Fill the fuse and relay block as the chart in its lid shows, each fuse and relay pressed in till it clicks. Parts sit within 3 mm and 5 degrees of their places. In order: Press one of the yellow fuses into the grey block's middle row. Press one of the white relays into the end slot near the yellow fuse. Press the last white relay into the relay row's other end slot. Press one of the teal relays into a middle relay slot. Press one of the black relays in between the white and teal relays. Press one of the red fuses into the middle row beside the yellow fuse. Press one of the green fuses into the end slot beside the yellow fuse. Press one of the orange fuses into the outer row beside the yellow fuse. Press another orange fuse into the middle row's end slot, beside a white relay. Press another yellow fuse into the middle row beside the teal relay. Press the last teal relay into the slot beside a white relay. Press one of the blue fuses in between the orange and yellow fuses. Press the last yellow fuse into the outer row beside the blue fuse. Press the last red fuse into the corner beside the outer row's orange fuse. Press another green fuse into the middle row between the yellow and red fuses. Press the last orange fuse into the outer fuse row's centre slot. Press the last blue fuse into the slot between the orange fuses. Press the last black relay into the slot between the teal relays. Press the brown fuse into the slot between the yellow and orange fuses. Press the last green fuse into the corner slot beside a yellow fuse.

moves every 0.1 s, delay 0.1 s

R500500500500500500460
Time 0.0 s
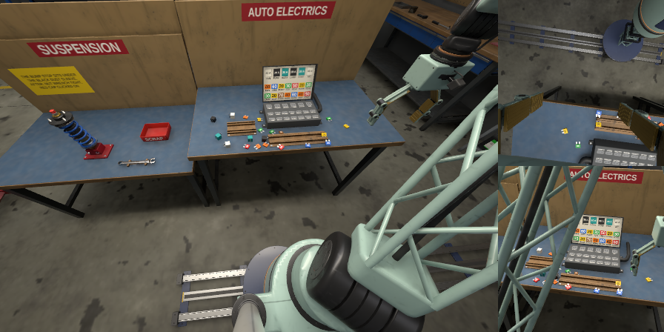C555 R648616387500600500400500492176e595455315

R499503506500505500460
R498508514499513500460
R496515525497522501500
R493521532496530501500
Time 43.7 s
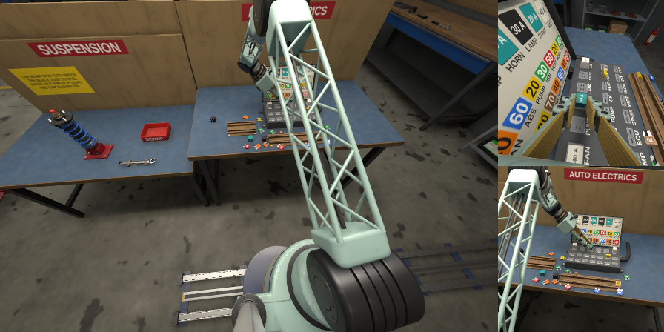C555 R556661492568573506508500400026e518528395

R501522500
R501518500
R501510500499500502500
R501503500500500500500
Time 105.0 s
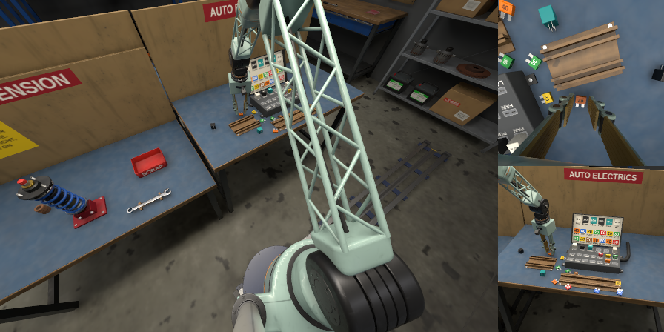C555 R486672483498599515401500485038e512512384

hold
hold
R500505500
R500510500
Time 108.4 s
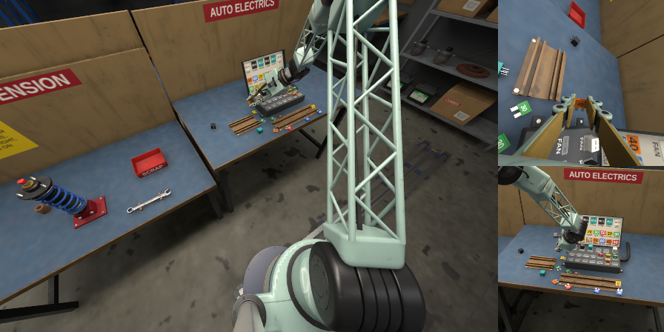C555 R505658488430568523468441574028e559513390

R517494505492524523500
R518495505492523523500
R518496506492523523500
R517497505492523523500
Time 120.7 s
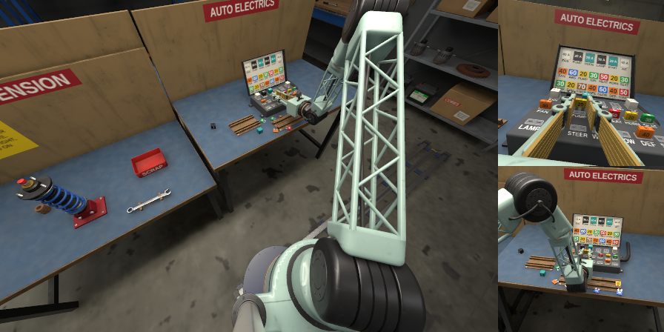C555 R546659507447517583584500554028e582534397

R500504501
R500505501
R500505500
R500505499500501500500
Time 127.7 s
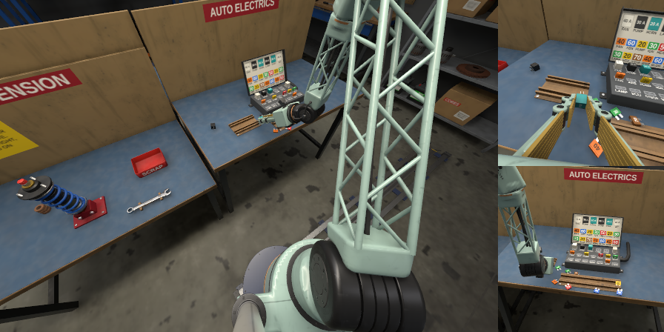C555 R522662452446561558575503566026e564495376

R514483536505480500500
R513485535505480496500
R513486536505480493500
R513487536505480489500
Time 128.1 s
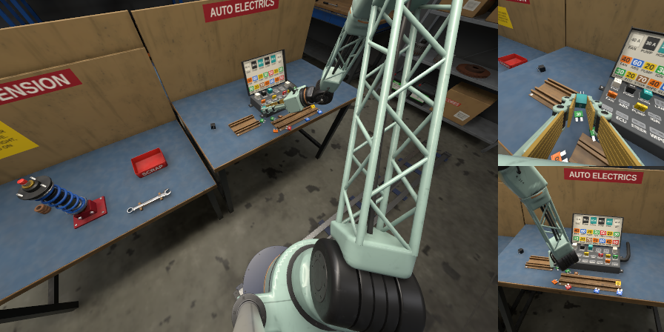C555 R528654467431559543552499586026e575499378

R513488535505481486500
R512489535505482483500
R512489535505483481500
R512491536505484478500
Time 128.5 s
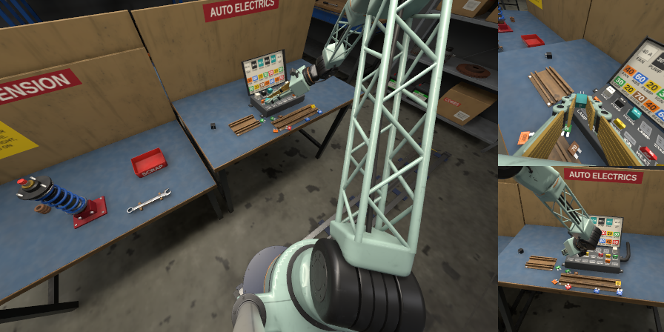C555 R534649481433570524522487597026e575504382

R512492535505485476500
R511492535505487475500
R511493534505489475500
R510495533505490475500
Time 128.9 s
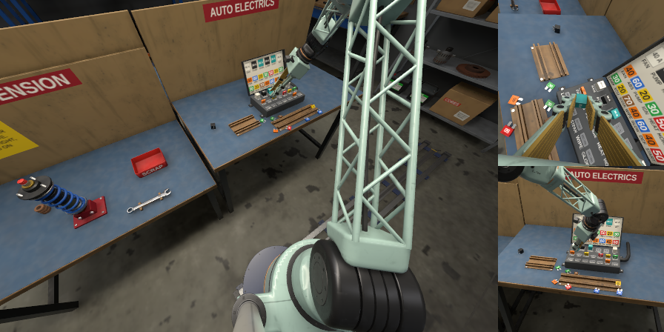C555 R540646496454588514493481598026e566508386

R510497532505491474500
R510497532506493474500
R510497531506494474500
R509499531507494474500
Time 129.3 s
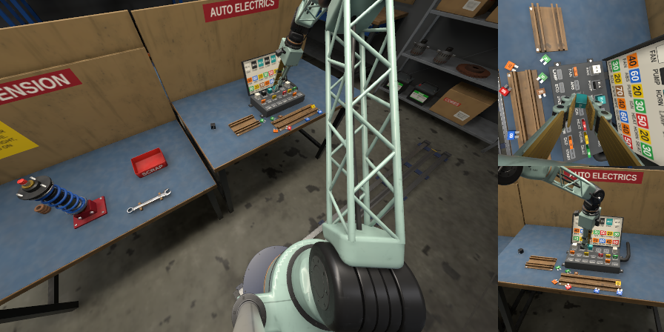C555 R545643510484598514472482594026e554513390

R509501531507494473500
R510502531507495473500
R510505531508495474500
R509509531508495474500
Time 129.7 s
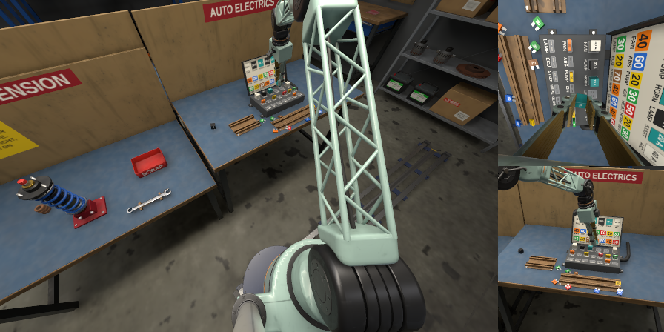C555 R550643523518596521459488590026e541522395

R509512531509495474500
R508520529508495476500
R508526526507495478500
R505529518505496484500
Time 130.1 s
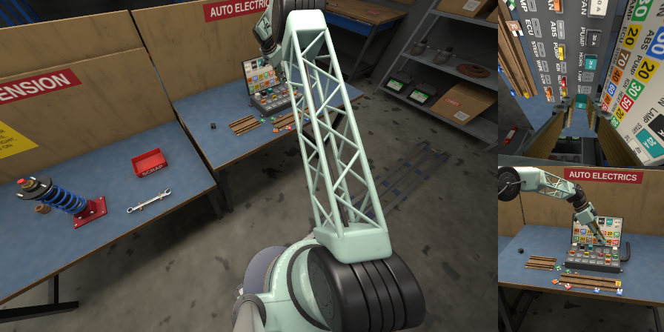C555 R555647536546583531450496587026e530536401

R501528509503497491500
R499517502
hold
hold
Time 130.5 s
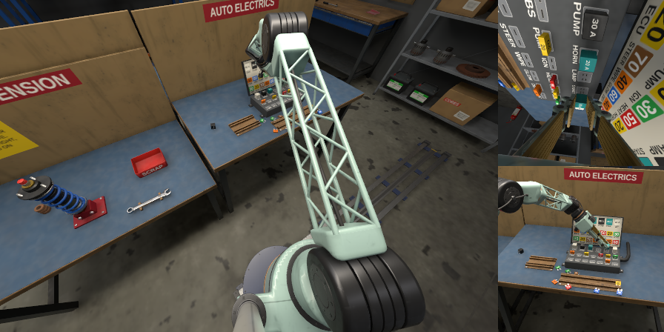C555 R557657542557573536446500584026e525548404

hold
hold
hold
R499503500
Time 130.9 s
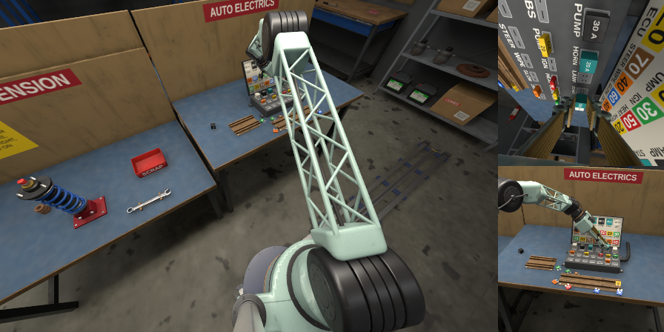C555 R557657542557574536446500584026e525548404

R500504500500500499500
R500505500
R500505499
R500506500
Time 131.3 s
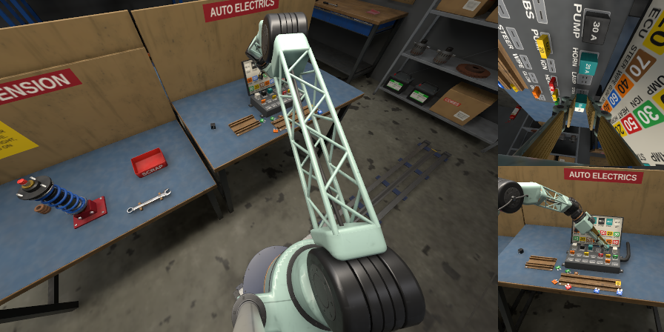C555 R557659542557573536446500584026e525549404

R500507500
R500506500
hold
hold
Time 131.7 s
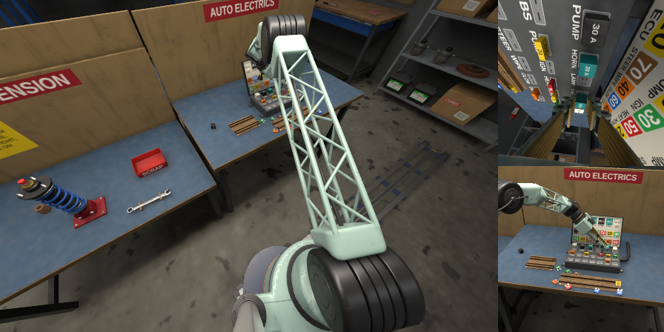C555 R557660542558573537446500584026e525550405

hold
R501506500499500502500
R501509500
R501516500498500503500
R501523500497500503500
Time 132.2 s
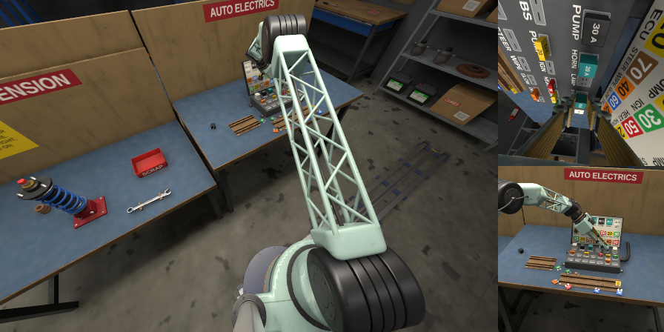C555 R557660542557574536446500584026e525550405

R501523500
hold
R500511500499500501500
R500503500500500500500
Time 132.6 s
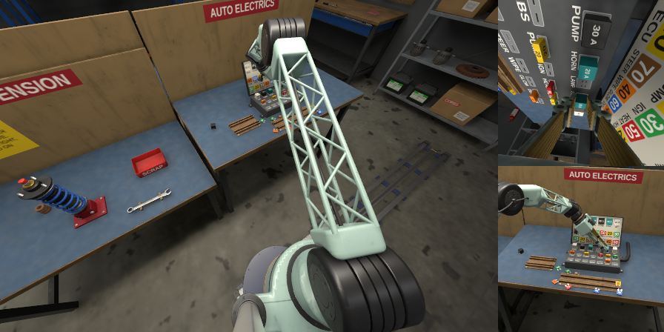C555 R557662542557574536446500584026e525551406

R500501499
hold
hold
R500500500500500500510
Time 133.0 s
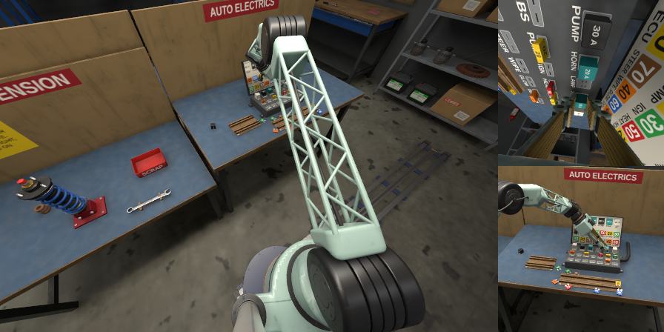C555 R557662542557574537446500584026e525550405

R500500500500500500508
hold
hold
hold
hold
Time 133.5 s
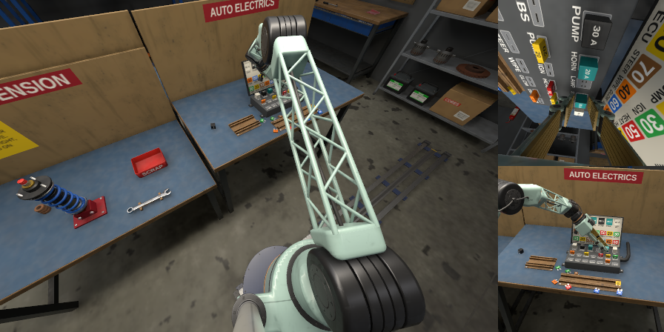C555 R557662542557574537446500584037e525550405

R499498499
R498493498
R498484497
R499475496499499500500
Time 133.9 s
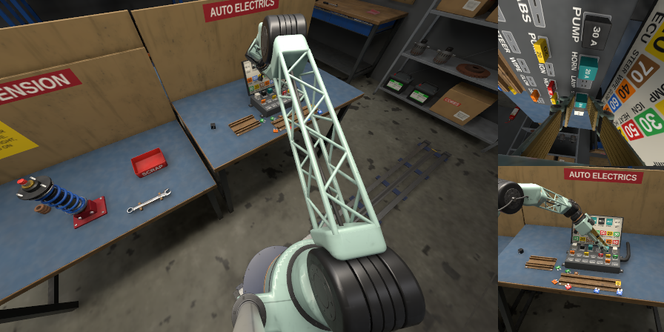C555 R556661541557573537446500584035e525549404

R504467490496496501500
R510461480491491502500
R516463471486486504503
R520471464483482505500
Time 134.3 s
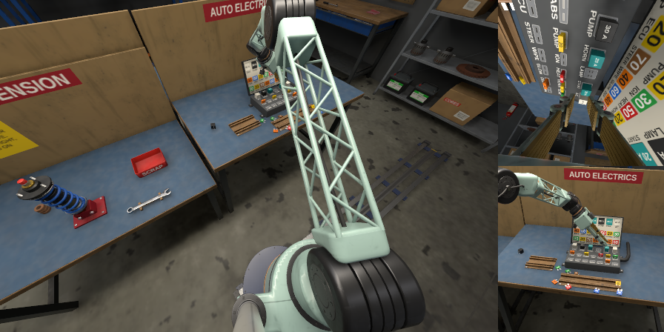C555 R558648537554576537440504580035e527535399

R523481460481480505500
R525488458482479505500
R525493458483479506500
R525499458484479507500
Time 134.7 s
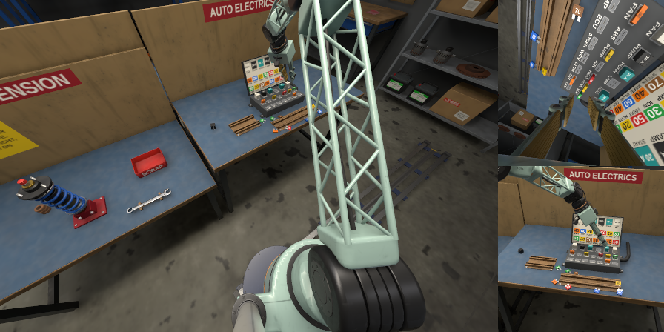C555 R567638521540586532419517557038e540512389

R525503458485478507500
R526507458487478507500
R526510458489479507500
R525514459490479507500
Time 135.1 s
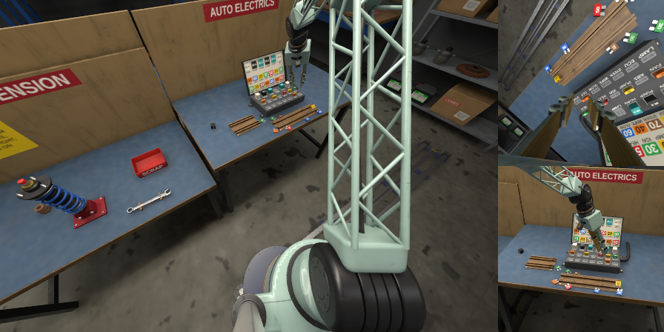C555 R577639503524594526405518524038e553499380

R525519459492479507500
R525523458493480507500
R525528459494481507500
R524535460495481507500
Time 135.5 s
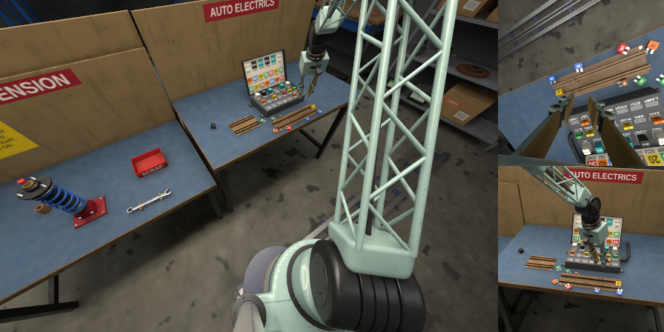C555 R587646486509597522401511492038e566493374

R522542465496484506500
R518544472496488505500
R511540483496492503500
R505534491496496502500
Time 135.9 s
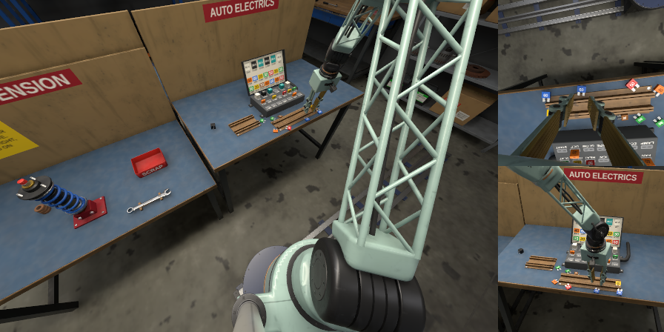C555 R596663471496598518405502469038e579496375

R502521496
R501509498
hold
hold
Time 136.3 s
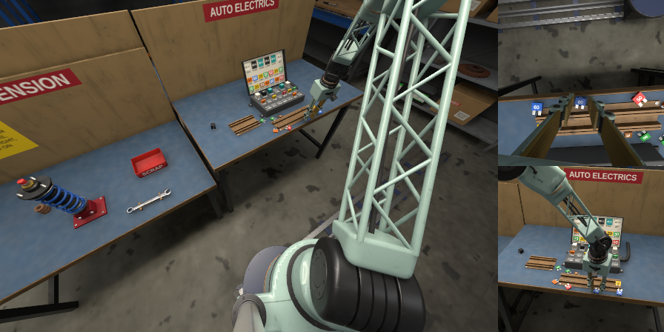C555 R598673468494599514406499465038e583502379

R500501500
R500505501
R500509501
R500510501
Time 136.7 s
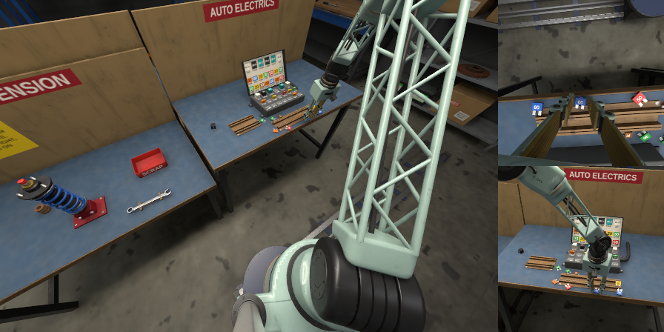C555 R598673468494599514406499466038e582503379

R500507500
R500504500
hold
hold
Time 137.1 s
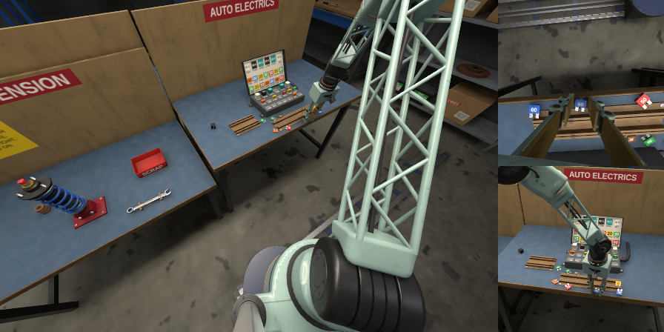C555 R598676469494599514406499466038e583505380

R500500500500500500480
hold
hold
hold
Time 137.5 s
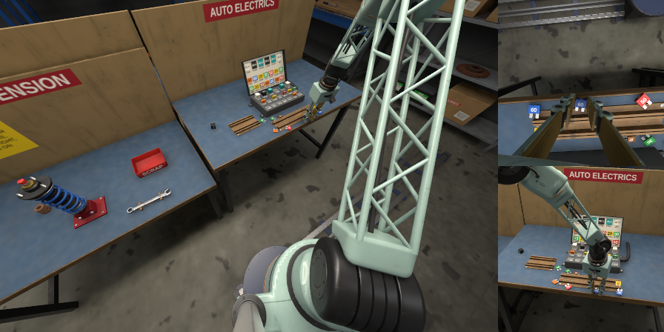C555 R598676469494599514406499466029e583505380

hold
hold
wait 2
R500497500
R499492500
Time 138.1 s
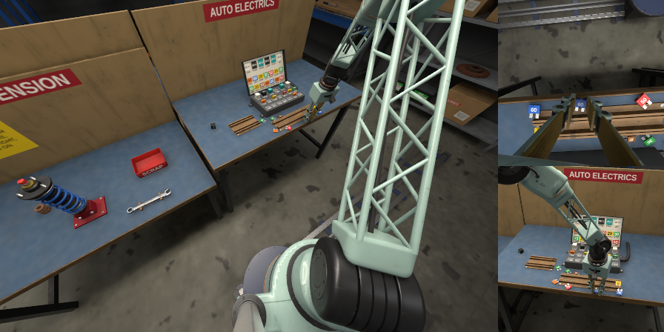C555 R598676469494599514406499466028e583505380

R498482500501502501500
R496474502501505503500
R490466505501512508500
R483464509500520514500
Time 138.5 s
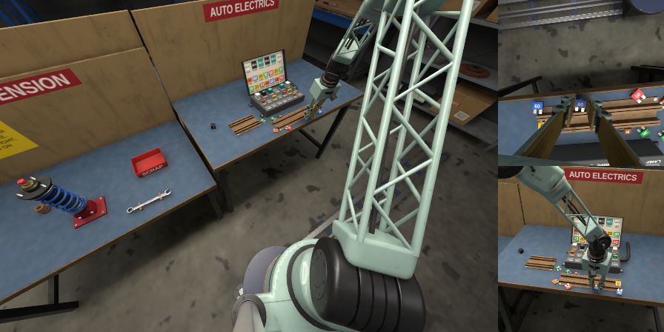C555 R597670469493599516405498469028e582500377

R479469511499525519500
R477476512499526522500
R477484513498526523500
R477487513497525524500
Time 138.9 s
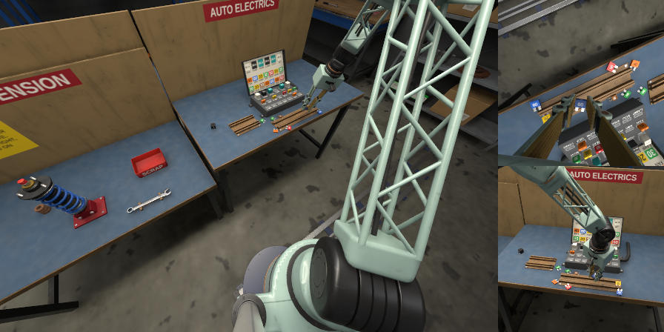C555 R588657473477595520403476503028e584495373

R478490512496524525500
R478493512496524526500
R478494512496523526500
R478495512495523526500
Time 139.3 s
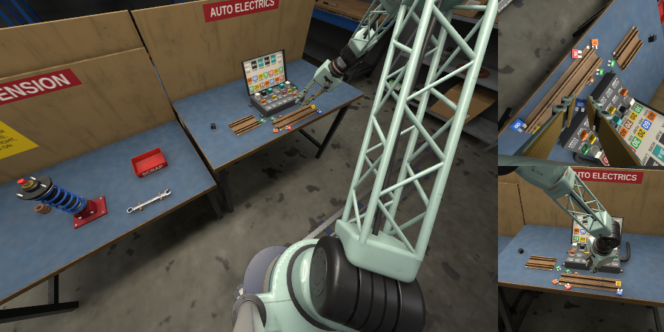C555 R579652478456586526423449538028e589498374

R478496511494522526500
R478498512493521526500
R478498512493521527500
R479499512493520527500
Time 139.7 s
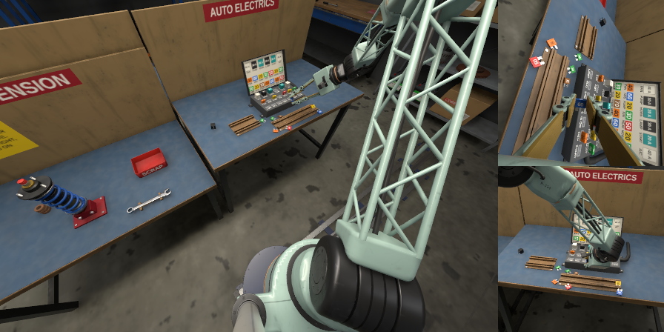C555 R569650483439570536461433563028e594504376

R479500511493520527500
R478501512492520527500
R477502512491520528500
R477503513491520527500
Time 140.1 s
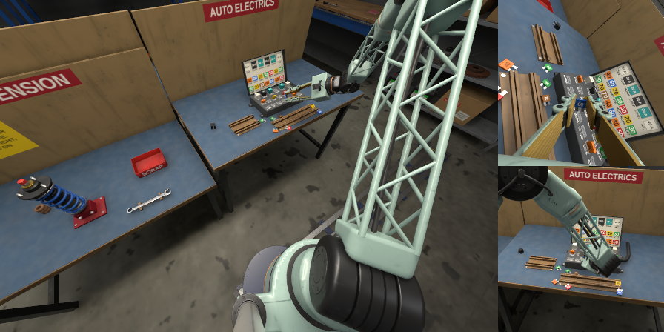C555 R560649488429550549508436576028e596512381

R477505512492519527500
R476505513492519527500
R475507513491520527500
R474509513491520526500
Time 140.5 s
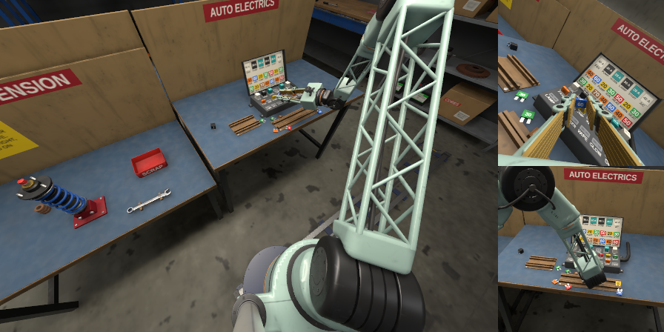C555 R550651493429530564550458575028e593520387

R474512513493519525500
R476515513494517522500
R482518510495514517500
R487519506497510511500
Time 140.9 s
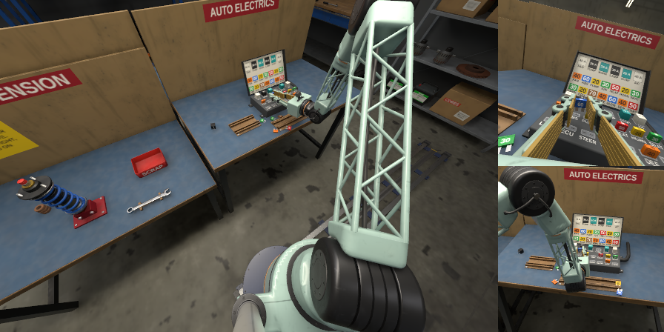C555 R540655499440515579578490561028e582530395

R494513503499505506500
hold
R500500499499500500500
hold
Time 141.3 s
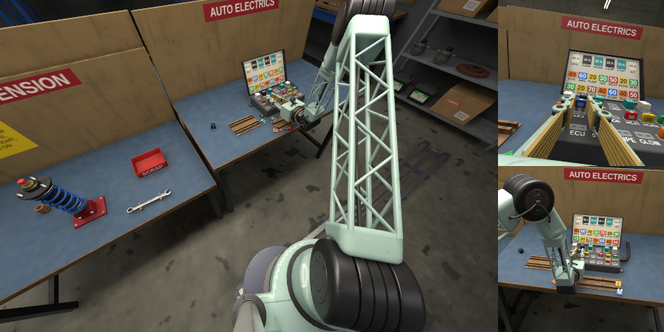C555 R537660501446511584584500554028e576537399

hold
R500502500
R499504500
R500504500
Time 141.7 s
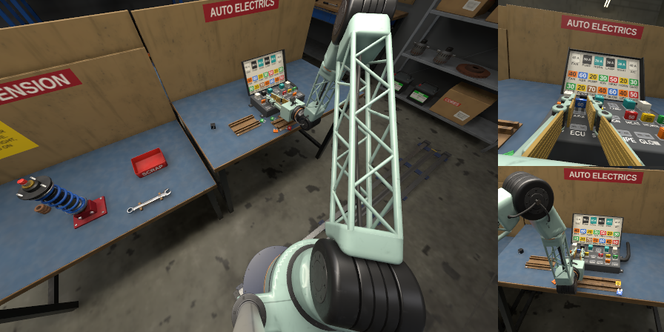C555 R537660501446512584584500554028e576536399

R500504500
R500505500
R500506500
hold
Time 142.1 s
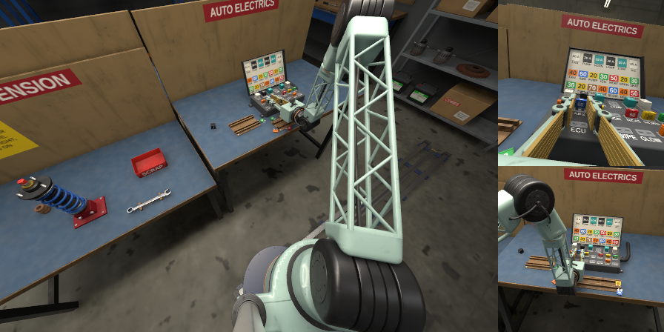C555 R537662501446512584584500554028e576538400

hold
hold
R499505500
R499508500499500499500
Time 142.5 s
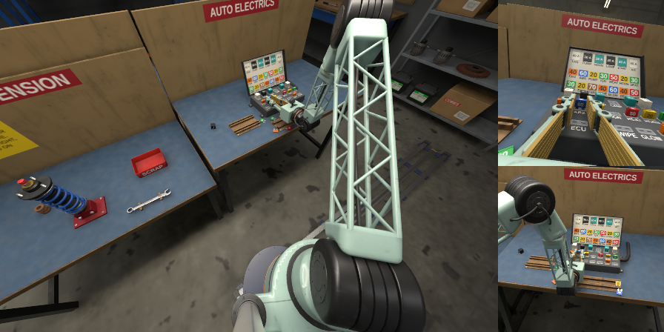C555 R537663501446512584584500554028e577539400

R499513501498500499500
R499516501497500499500
R499515501
hold
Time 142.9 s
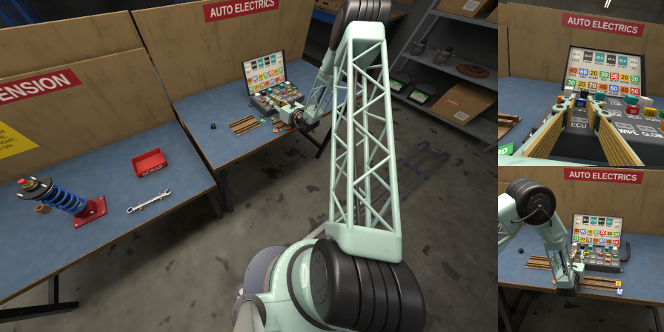C555 R537664501446511584584500554028e577541401

R499507500498500499500
R499502500499500499500
R499501500
hold
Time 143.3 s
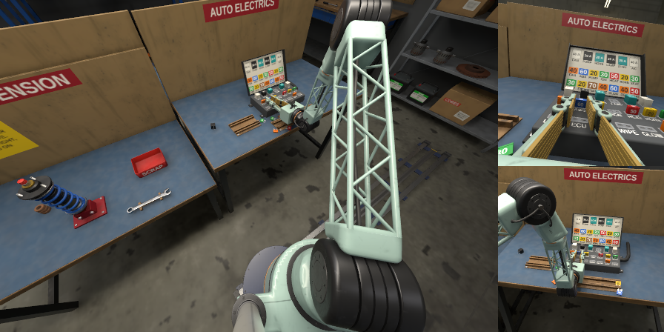C555 R537664501446512584584500554028e577540401

R500501500500500500500
hold
hold
R499501500500500500510
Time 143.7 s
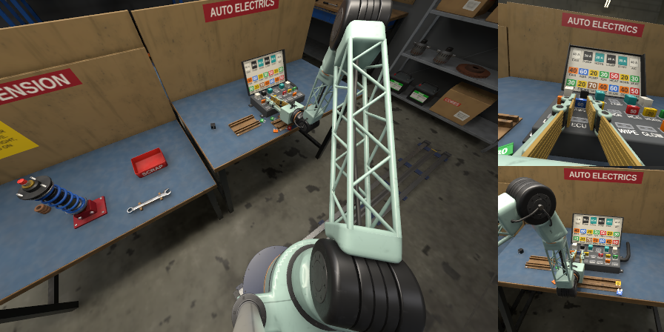C555 R537664501446512584584500554028e577540401

R499501500500500500505
hold
hold
R501500499
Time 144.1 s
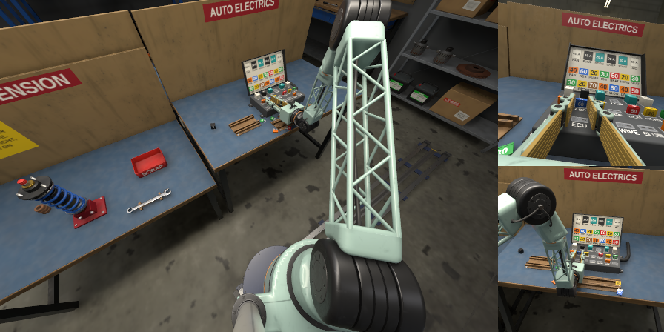C555 R536665501446512584584500554033e576540401

R504497495
R507494491
R512487491498499501500
R517483494496497502500
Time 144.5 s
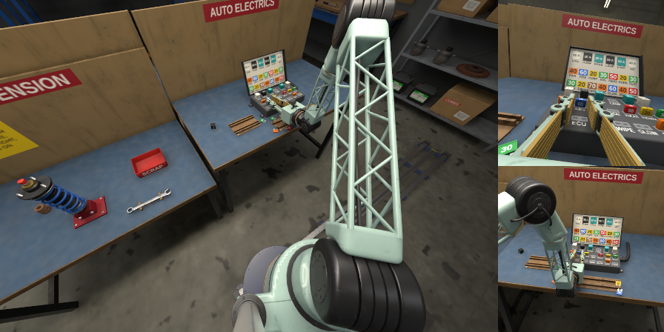C555 R538663498446512584584500554033e578539400

R529483495491493503500
R540489496487489503505
R549494497484488501500
R552499498483488497500
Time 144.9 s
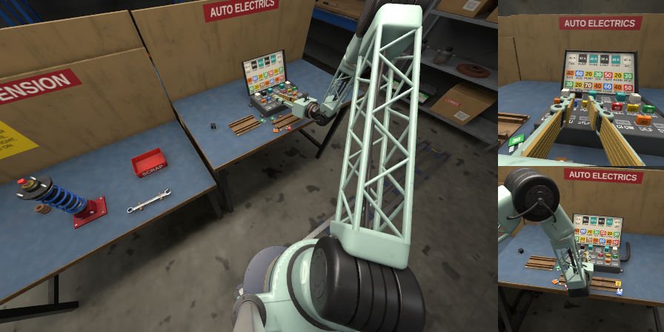C555 R551657496438520576578512561037e589530393

R552502500482490493500
R552504500482492489500
R548507501482495486500
R547508501483498484500
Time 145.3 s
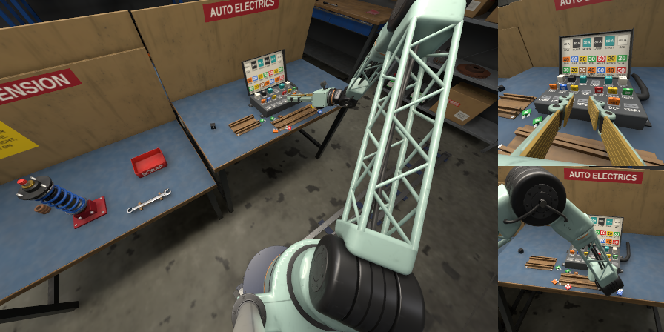C555 R574658495431544558571521568038e605525385

R545508502485500482500
R544509502486502480500
R543510503487504479500
R541511504488505479500
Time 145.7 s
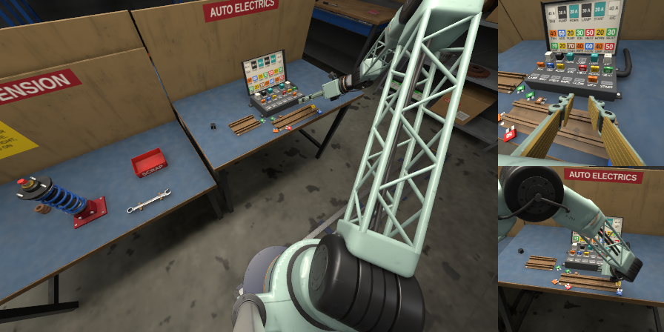C555 R593662496444570545575518564038e607520382

R539511504490505480500
R535512504492506481500
R527512504495505484500
R518512504497504487500
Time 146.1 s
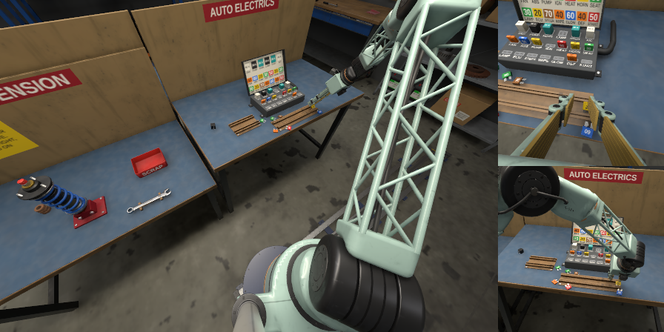C555 R610667497467586538582507557038e604518382

R508509503
R500503501499501496500
hold
hold
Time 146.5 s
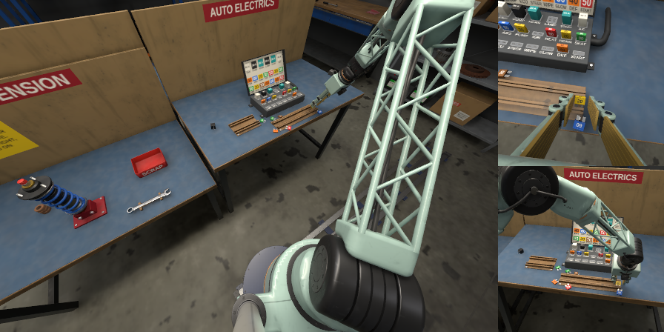C555 R614669499475590537584501555038e602518383

hold
R499501500
R499501500
hold
R499501500
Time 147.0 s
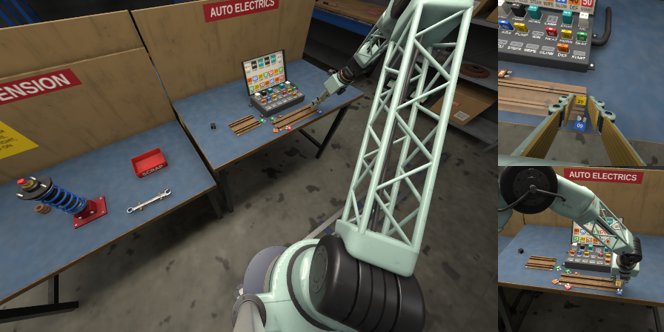C555 R613669498476590537584500555038e601518383

hold
hold
hold
R500501501498500500500
R499502503497501499500
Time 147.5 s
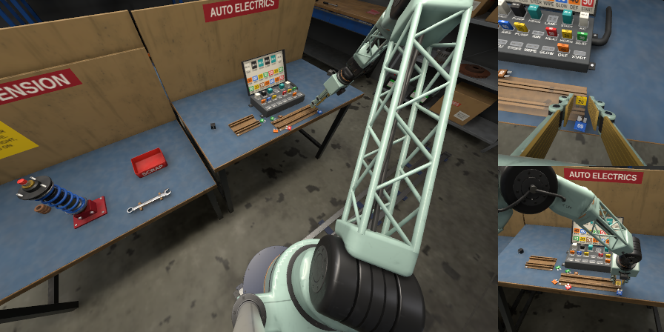C555 R613670498476590537584500555038e601518383

R498504504497501499500
R498505503499500499500
R498506503
R498506503
